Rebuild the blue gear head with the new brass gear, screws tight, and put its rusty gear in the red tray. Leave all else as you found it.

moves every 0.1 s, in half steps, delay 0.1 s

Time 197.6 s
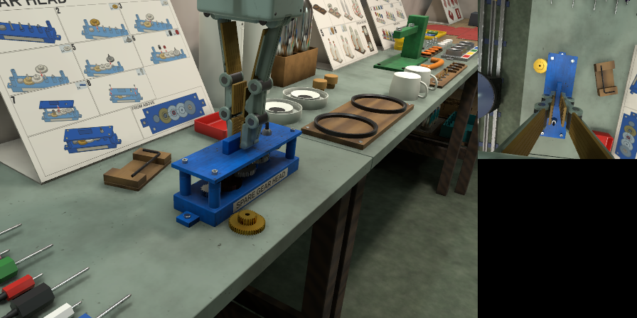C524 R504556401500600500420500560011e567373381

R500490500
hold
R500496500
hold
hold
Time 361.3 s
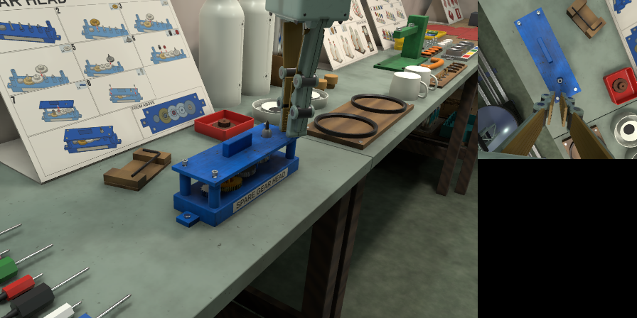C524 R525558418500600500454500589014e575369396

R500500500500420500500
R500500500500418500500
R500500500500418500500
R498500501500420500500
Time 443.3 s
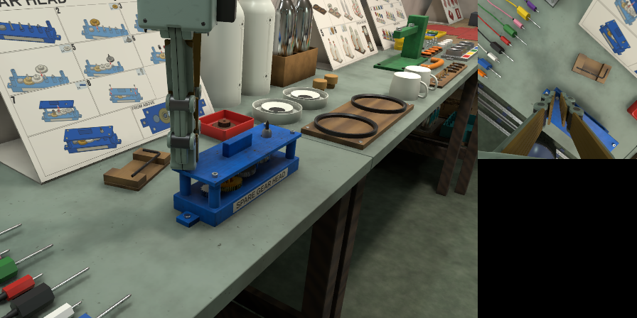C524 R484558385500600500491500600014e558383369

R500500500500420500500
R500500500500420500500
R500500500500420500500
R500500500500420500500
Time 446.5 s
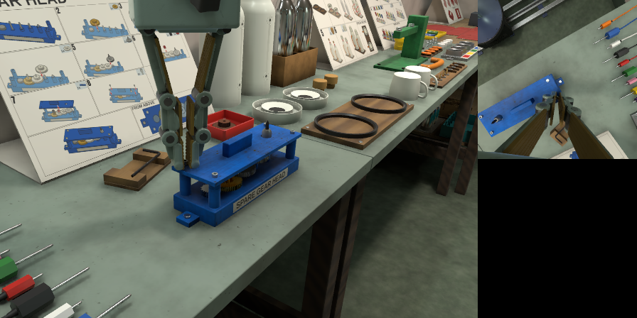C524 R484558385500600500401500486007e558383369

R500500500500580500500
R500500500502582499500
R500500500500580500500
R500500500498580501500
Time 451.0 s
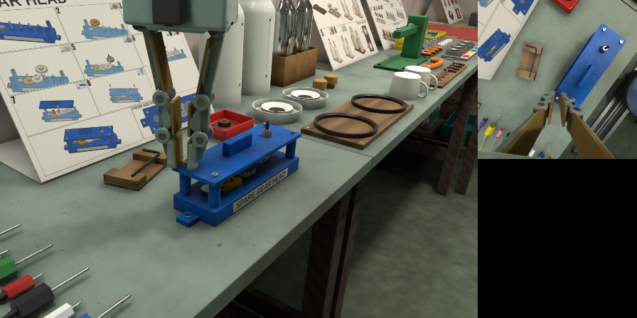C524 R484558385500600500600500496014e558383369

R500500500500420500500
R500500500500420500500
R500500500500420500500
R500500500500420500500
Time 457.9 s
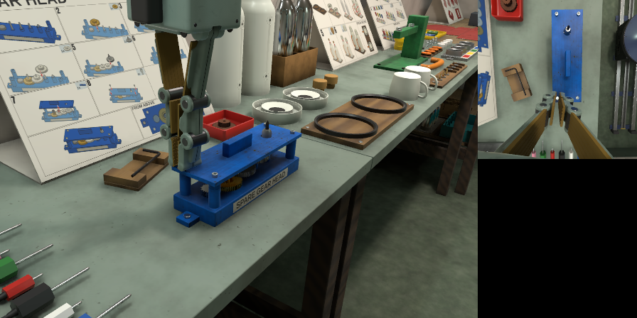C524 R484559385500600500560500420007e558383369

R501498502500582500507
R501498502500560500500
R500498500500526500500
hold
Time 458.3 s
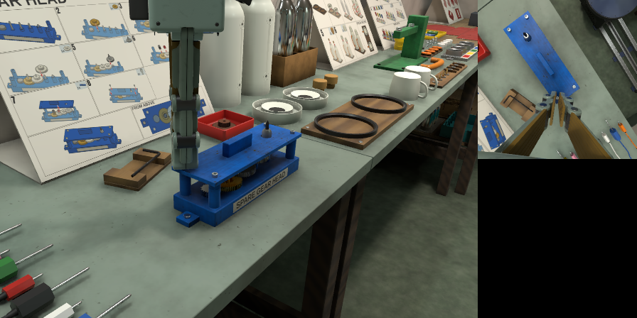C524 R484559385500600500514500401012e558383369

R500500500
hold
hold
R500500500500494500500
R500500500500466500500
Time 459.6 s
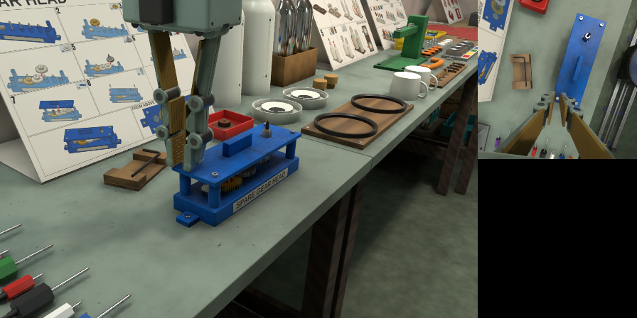C524 R484558385500600500594500466014e558383369

R500500500500420500500
R500500500500420500500
R500500500500420500500
R500500500500418500500
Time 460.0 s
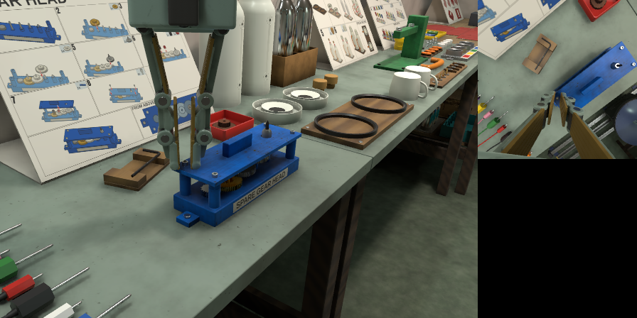C524 R484558385500600500596500527014e558383369

R500500500500418500500
R500500500500420500500
R500500500500420500500
R500500500500420500500
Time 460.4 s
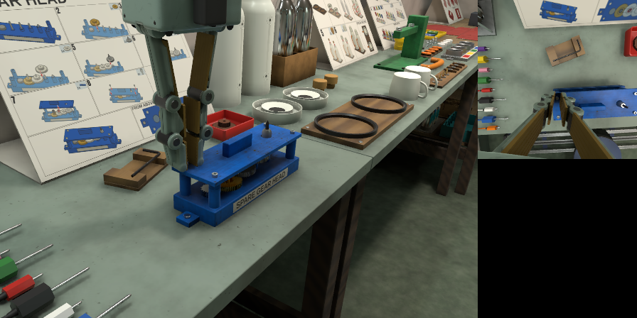C524 R484558385500600500563500577014e558383369

R500500500500420500500
R500500500500420500500
R500500500500420500500
R500500500500418500500
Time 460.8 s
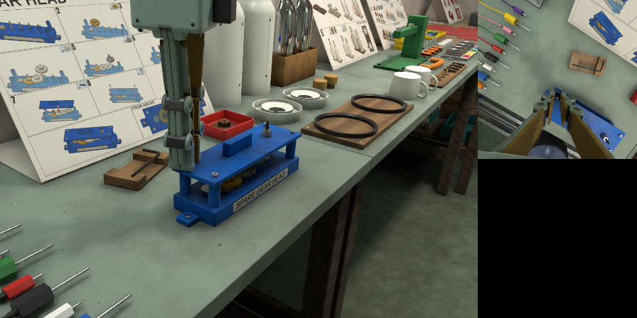C524 R484558385500600500507500600014e558383369

R500500500500418500500
R500500500500420500500
R500500500500420500500
R500500500500420500500
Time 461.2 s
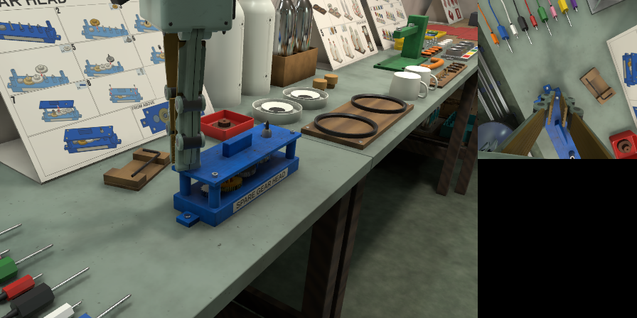C524 R484558385500600500448500585014e558383369

R500500500500420500500
R500500500500420500500
R500500500500420500500
R500500500500420500500
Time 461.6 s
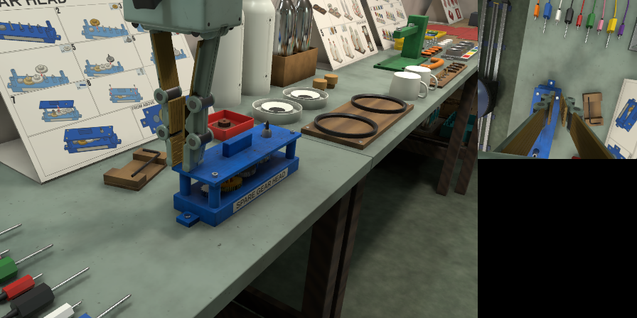C524 R484558385500600500408500540014e558383369

R500500500500420500500
R500500500500418500500
R500500500500420500500
R500500500500420500500
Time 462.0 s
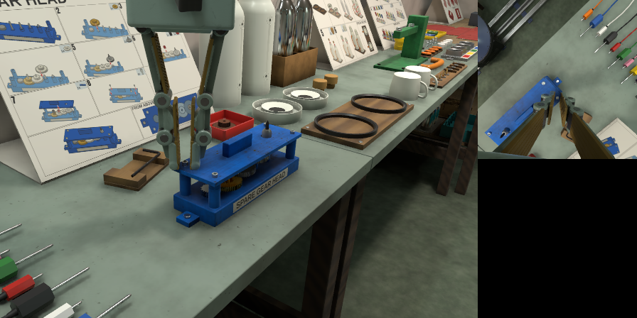C524 R484558385500600500402500480014e558383369

R500500500500420500500
R500500500500420500500
R500500500500420500500
R500500500500440500500
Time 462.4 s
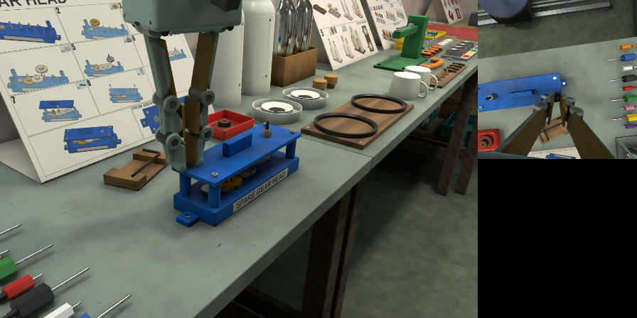C524 R484558385500600500431500428014e558383369

R500500500500472500500
hold
R500500500500502500492
hold
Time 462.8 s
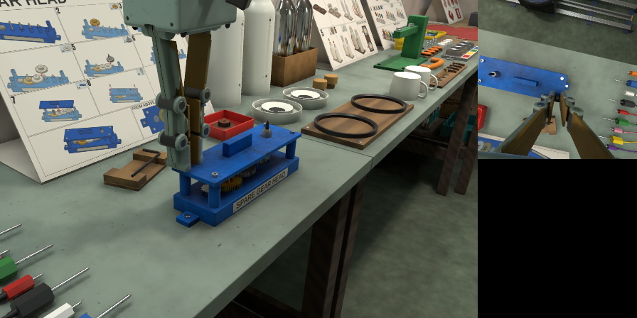C524 R484558385500600500447500415014e558383369

hold
hold
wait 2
R500500500500534500500
R500500500500568500500
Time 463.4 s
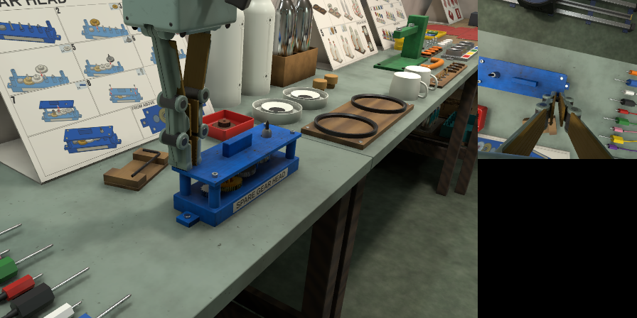C524 R484558385500600500444500417007e558383369

R500500500500582500500
R500500500500582500500
R500500500500580500500
R500500500500580500500
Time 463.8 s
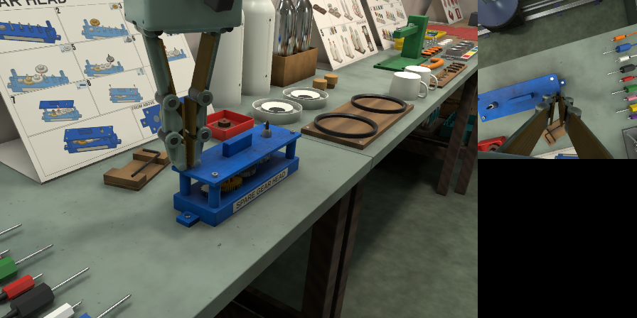C524 R484558385500600500407500464007e558383369

R500500500500580500500
R500500500500580500500
R500500500500582500500
R500500500500580500500
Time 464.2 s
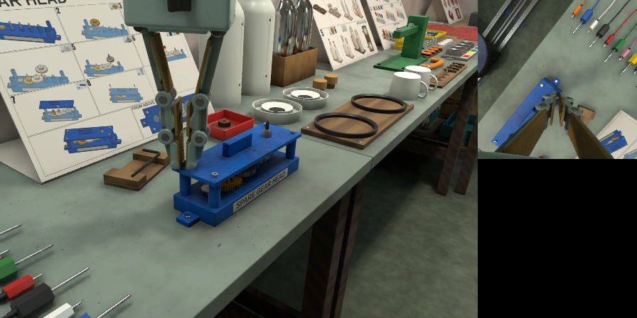C524 R484558385500600500403500524007e558383369

R500498500500580500500
R500498500500582500500
R500498500500580500500
R498498501500580500500
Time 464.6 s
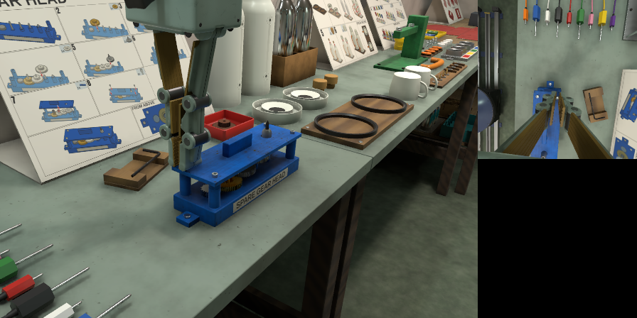C524 R484558385500600500435500576007e558383369

R498498501500580500500
R498498501500580500500
R498498501500580500500
R498498501501582502500
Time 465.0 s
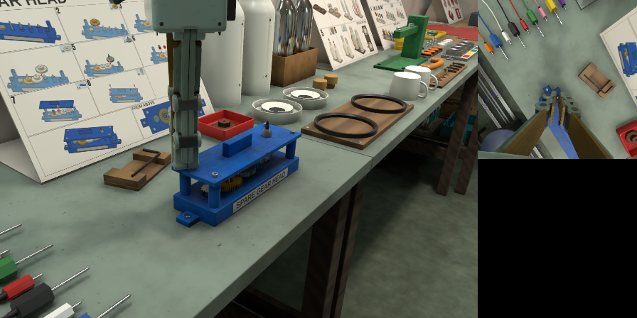C524 R484559385500600500489500599007e558384369

R498498501501582502500
R498498501500580500500
R498498501498580501500
R498498501500582500500
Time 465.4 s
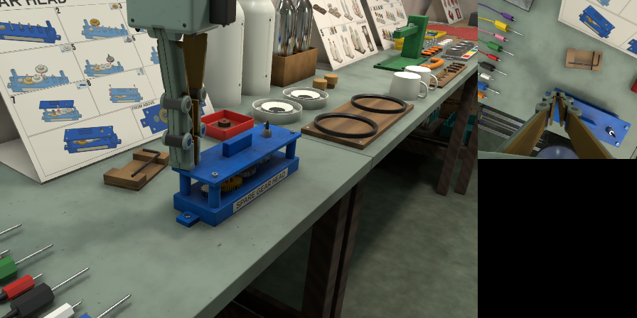C524 R484559385501600500549500587007e558383369

R498498501500580500500
R498498501500580500500
R498498501501580502500
R498498501501580502500
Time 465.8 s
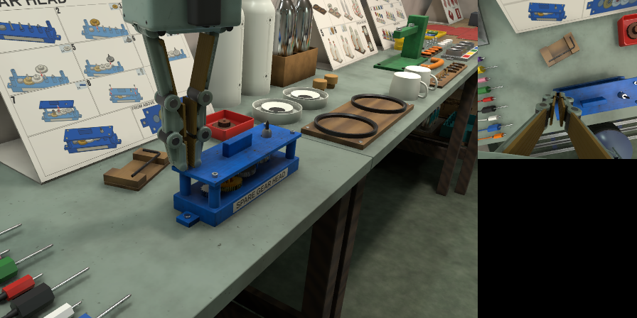C524 R484559385500600500590500543007e558384369

R498498501500582500500
R498498501500580500500
R499498503500580500500
R501498502501580502500
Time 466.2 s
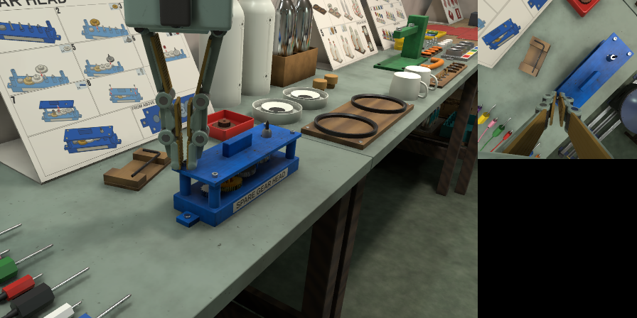C524 R484559385501600500599499483007e558384369

R500498500501580502500
R500498500500582500500
R498498501500580500500
R499498503500580500500
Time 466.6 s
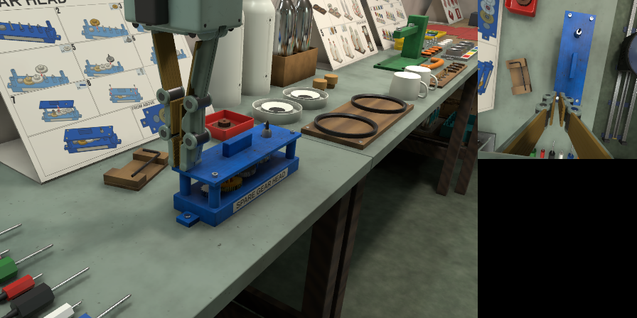C524 R484559385500600500571500429007e558384369

R500498500500582500500
R500498500500582500507
R500498500501560502500
R501498502501526502500
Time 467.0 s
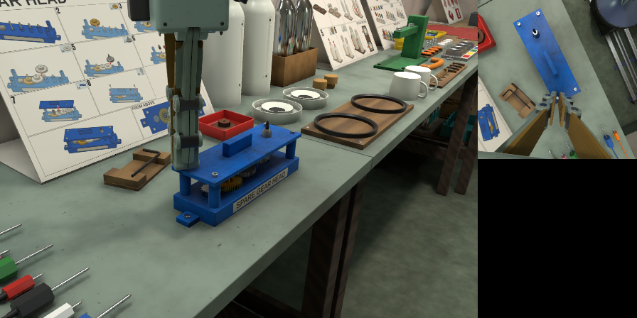C524 R484558385500600500519500402012e558383369

R500500500
hold
hold
hold
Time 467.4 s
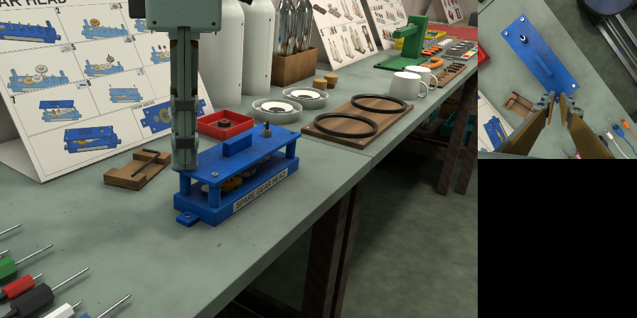C524 R484558385500600500513500401015e558383369

R500500500500466500500
R500500500500432500500
R500500500500418500500
R500500500500418500500
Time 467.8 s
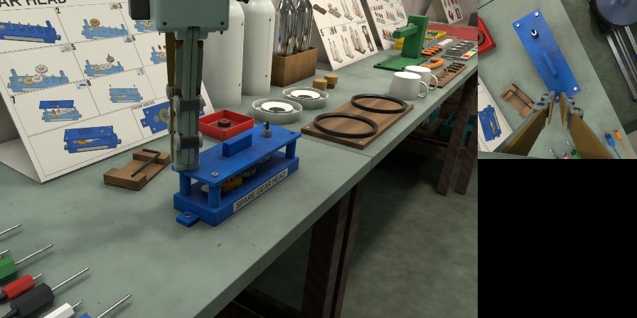C524 R484558385500600500544500410015e558383369

R500500500500420500500
R500500500500420500500
R500500500500420500500
R501500502500420500500
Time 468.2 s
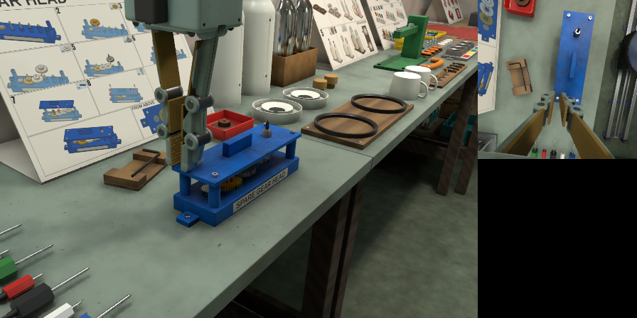C524 R484558385500600500588500452015e558383369

R501500502500418500500
R500500500500418500500
R499500498500420500500
R500500500500420500500
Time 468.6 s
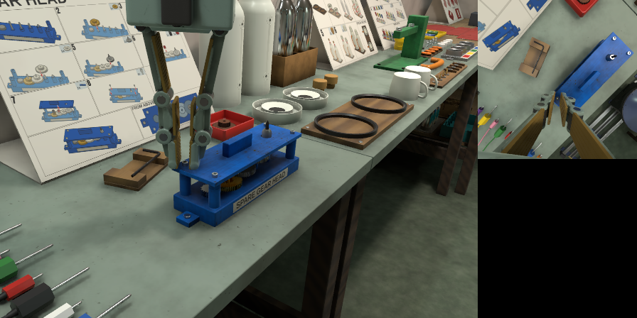C524 R484558385499600500599501512015e558383369

R500500500502420499500
R500500500502420499500
R500500500500418500500
R500500500500418500500
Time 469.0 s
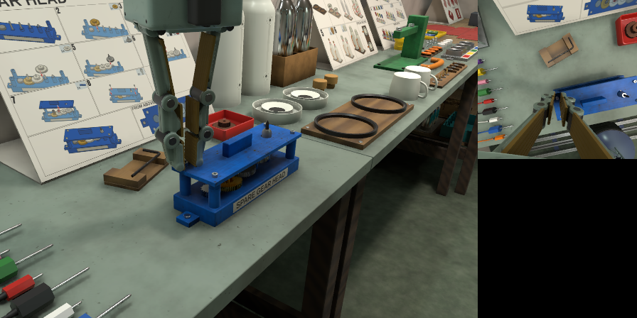C524 R484558385500600500574500567015e558383369

R500500500500420500500
R500500500500420500500
R500500500500420500500
R500500500500420500500
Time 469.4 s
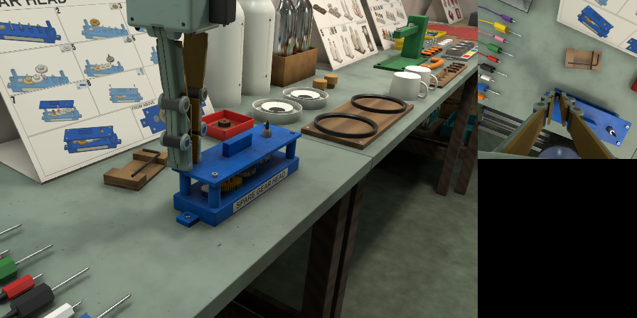C524 R484558385500600500522500597015e558383369

R500500500500418500500
R500500500500420500500
R500500500500420500500
R500500500500420500500
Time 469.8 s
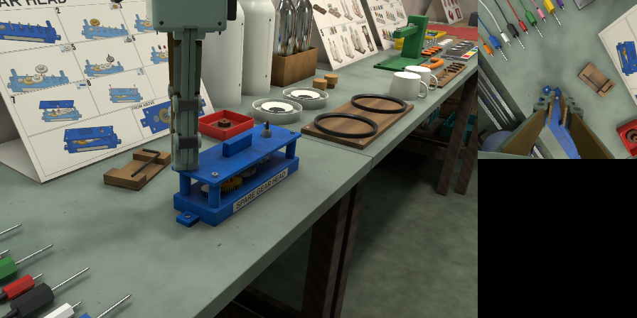C524 R484558385500600500462500593015e558383369

R500500500500420500500
R500500500500420500500
R500500500500420500500
R500500500500420500500
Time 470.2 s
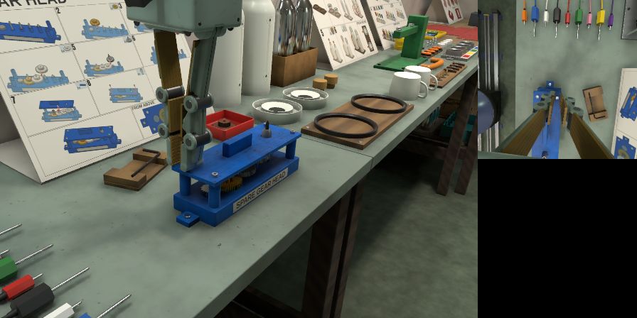C524 R484558385500600500416500554015e558383369

R500500500500420500500
R500500500500418500500
R500500500501418502500
R500500500501420502500
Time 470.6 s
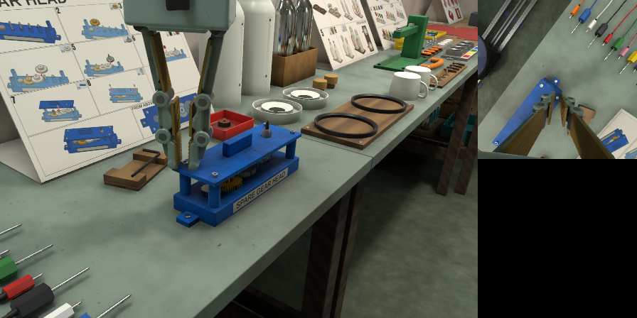C524 R484558385500600500400500495015e558383369

R500500500500420500500
R500500500500420500500
R500500500500420500500
R500500500500420500500
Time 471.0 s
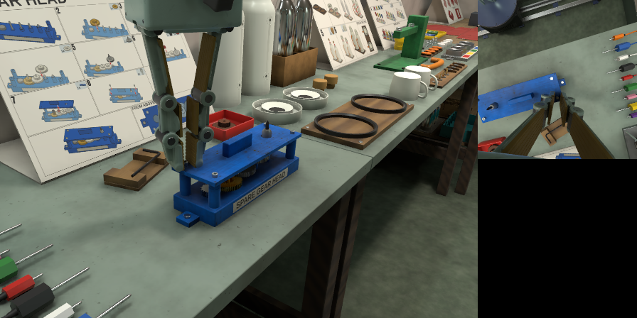C524 R484558385500600500421500439015e558383369

R500500500500440500500
R500500500500474500500
hold
R500500500500500500492
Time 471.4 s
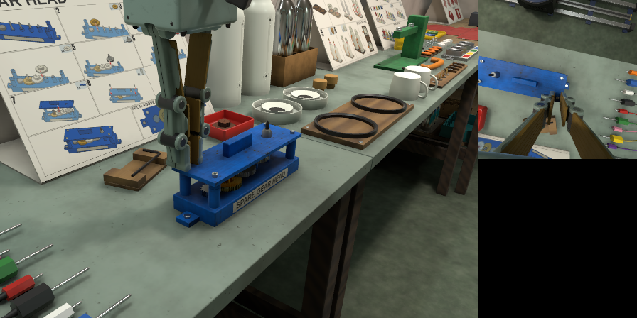C524 R484558385500600500447500415015e558383369

R500500500
hold
hold
hold
